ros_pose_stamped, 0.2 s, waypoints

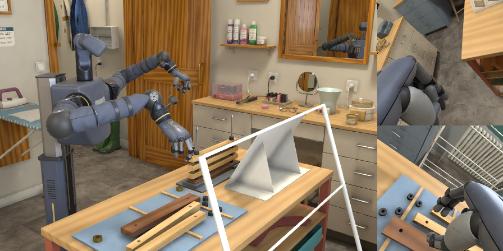R 545 -385 210, 5 9 -99, 88 -48 0, 34, tips 15 22 124, 24 71 125, 6 72 125, -10 40 66, -22 39 60. L 422 430 274, 3 0 -100, -100 3 -3, 0, tips 21 -44 80, 17 -47 124, 6 -44 74, -10 -40 66, -22 -39 60. Base. Camera 760 -1720 687, -14 96 -26, 99 14 0
right_pose: {position: {x: 0.5449, y: -0.3847, z: 0.2096}, orientation: {x: -0.860, y: -0.508, z: -0.044, w: 0.025}}
right_gripper: {position: 0.0343}
right_thumb: {thumb_x: 0.0150, thumb_y: 0.0222, thumb_z: 0.1243}
right_index: {index_x: 0.0236, index_y: 0.0712, index_z: 0.1253}
right_middle: {middle_x: 0.0064, middle_y: 0.0718, middle_z: 0.1253}
right_ring: {ring_x: -0.0099, ring_y: 0.0400, ring_z: 0.0658}
right_little: {little_x: -0.0216, little_y: 0.0387, little_z: 0.0597}
left_pose: {position: {x: 0.4223, y: 0.4300, z: 0.2742}, orientation: {x: -0.698, y: 0.716, z: -0.012, w: 0.010}}
left_gripper: {position: 0.0000}
left_thumb: {thumb_x: 0.0209, thumb_y: -0.0443, thumb_z: 0.0804}
left_index: {index_x: 0.0173, index_y: -0.0473, index_z: 0.1244}
left_middle: {middle_x: 0.0061, middle_y: -0.0438, middle_z: 0.0743}
left_ring: {ring_x: -0.0103, ring_y: -0.0403, ring_z: 0.0663}
left_little: {little_x: -0.0222, little_y: -0.0391, little_z: 0.0596}
base: {forward: 0.0000, left: 0.0000, turn_left: 0.000}

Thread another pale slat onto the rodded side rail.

right_pose: {position: {x: 0.5450, y: -0.4444, z: 0.1845}, orientation: {x: -0.864, y: -0.504, z: -0.021, w: 0.009}}
right_thumb: {thumb_x: 0.0152, thumb_y: 0.0228, thumb_z: 0.1245}
right_index: {index_x: 0.0235, index_y: 0.0711, index_z: 0.1251}
right_middle: {middle_x: 0.0064, middle_y: 0.0712, middle_z: 0.1249}
right_ring: {ring_x: -0.0100, ring_y: 0.0400, ring_z: 0.0658}
right_little: {little_x: -0.0213, little_y: 0.0393, little_z: 0.0595}
left_pose: {position: {x: 0.4225, y: 0.4301, z: 0.2738}, orientation: {x: -0.698, y: 0.716, z: -0.012, w: 0.010}}
left_thumb: {thumb_x: 0.0209, thumb_y: -0.0438, thumb_z: 0.0803}
left_index: {index_x: 0.0165, index_y: -0.0485, index_z: 0.1248}
left_middle: {middle_x: 0.0063, middle_y: -0.0431, middle_z: 0.0749}
left_ring: {ring_x: -0.0103, ring_y: -0.0404, ring_z: 0.0662}
